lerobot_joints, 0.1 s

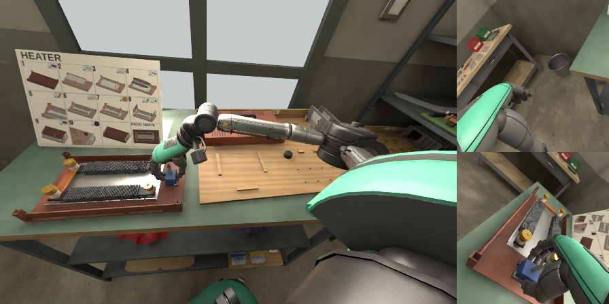R joints 63 58 -61 117 -101 57 169, 464 -110 41, 1 1 -100, 46 89 2, 32, tips 15 23 124, 23 70 125, 7 70 125, -10 43 56, -22 41 51. L joints 89 112 -70 137 68 -76 61, 377 424 166, -1 0 -100, -85 -52 1, 96, tips 15 12 123, 21 -106 124, 4 -106 125, -13 -107 122, -28 -104 102. Torso joints 214. Base. Head -35 37. Camera 141 -50 446, 55 -46 -70, -57 -82 9
{"right_j1.pos": 62.6, "right_j2.pos": 58.3, "right_j3.pos": -61.4, "right_j4.pos": 116.6, "right_j5.pos": -101.4, "right_j6.pos": 57.4, "right_j7.pos": 168.7, "right_grip.pos": 34, "right_thumb_x.pos": 14.5, "right_thumb_y.pos": 22.9, "right_thumb_z.pos": 123.9, "right_index_x.pos": 23.2, "right_index_y.pos": 70.3, "right_index_z.pos": 125.2, "right_middle_x.pos": 6.5, "right_middle_y.pos": 70.4, "right_middle_z.pos": 125.4, "right_ring_x.pos": -10.0, "right_ring_y.pos": 42.6, "right_ring_z.pos": 56.2, "right_little_x.pos": -21.7, "right_little_y.pos": 41.5, "right_little_z.pos": 51.3, "left_j1.pos": 88.6, "left_j2.pos": 111.5, "left_j3.pos": -69.9, "left_j4.pos": 137.4, "left_j5.pos": 68.3, "left_j6.pos": -75.7, "left_j7.pos": 61.3, "left_grip.pos": 100, "left_thumb_x.pos": 15.0, "left_thumb_y.pos": 12.0, "left_thumb_z.pos": 123.1, "left_index_x.pos": 21.1, "left_index_y.pos": -105.7, "left_index_z.pos": 124.2, "left_middle_x.pos": 4.0, "left_middle_y.pos": -106.2, "left_middle_z.pos": 125.3, "left_ring_x.pos": -12.5, "left_ring_y.pos": -106.9, "left_ring_z.pos": 121.6, "left_little_x.pos": -28.1, "left_little_y.pos": -104.4, "left_little_z.pos": 102.2, "t1.pos": 213.5, "forward.pos": 0.0, "left.pos": 0.0, "turn_left.pos": 0.0, "pan.pos": -35.2, "tilt.pos": 36.8}

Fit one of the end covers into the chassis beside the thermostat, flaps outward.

{"right_j1.pos": 65.4, "right_j2.pos": 58.5, "right_j3.pos": -59.3, "right_j4.pos": 117.8, "right_j5.pos": -98.8, "right_j6.pos": 61.0, "right_j7.pos": 170.1, "right_grip.pos": 24, "right_thumb_x.pos": 14.6, "right_thumb_y.pos": 26.7, "right_thumb_z.pos": 123.9, "right_index_x.pos": 23.3, "right_index_y.pos": 66.4, "right_index_z.pos": 125.1, "right_middle_x.pos": 6.5, "right_middle_y.pos": 65.5, "right_middle_z.pos": 125.4, "right_ring_x.pos": -10.0, "right_ring_y.pos": 40.6, "right_ring_z.pos": 66.1, "right_little_x.pos": -20.7, "right_little_y.pos": 38.6, "right_little_z.pos": 59.2, "left_j1.pos": 88.7, "left_j2.pos": 111.6, "left_j3.pos": -69.9, "left_j4.pos": 137.4, "left_j5.pos": 68.3, "left_j6.pos": -75.6, "left_j7.pos": 61.3, "left_grip.pos": 100, "left_thumb_x.pos": 15.0, "left_thumb_y.pos": 12.0, "left_thumb_z.pos": 123.1, "left_index_x.pos": 21.1, "left_index_y.pos": -105.7, "left_index_z.pos": 124.2, "left_middle_x.pos": 4.0, "left_middle_y.pos": -106.2, "left_middle_z.pos": 125.3, "left_ring_x.pos": -12.5, "left_ring_y.pos": -106.9, "left_ring_z.pos": 121.5, "left_little_x.pos": -28.1, "left_little_y.pos": -104.4, "left_little_z.pos": 102.2, "t1.pos": 213.6, "forward.pos": -0.2, "left.pos": 0.0, "turn_left.pos": 0.0, "pan.pos": -35.2, "tilt.pos": 36.8}
